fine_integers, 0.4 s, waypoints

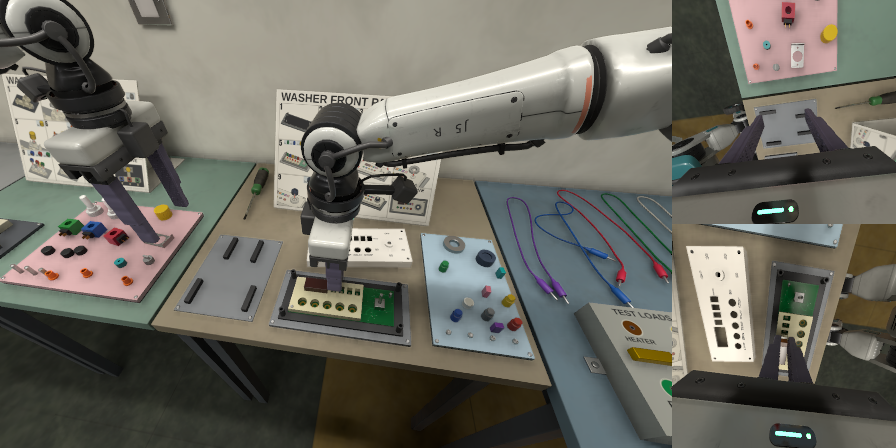R 409 15 59, 0 0 -100, -99 11 0, 13. L 462 305 148, 0 0 -100, 99 -10 0, 77. Base. Camera 151 3 451, 71 3 -70, 4 -100 0
40930,1494,5950,-21007,23350,35,1272,46210,30509,14812,-23292,-21068,33,7662,0,0,0

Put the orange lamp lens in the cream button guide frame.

40930,1494,5350,-21068,23298,50,943,46170,30482,14849,-23296,-21071,54,7662,0,0,-5
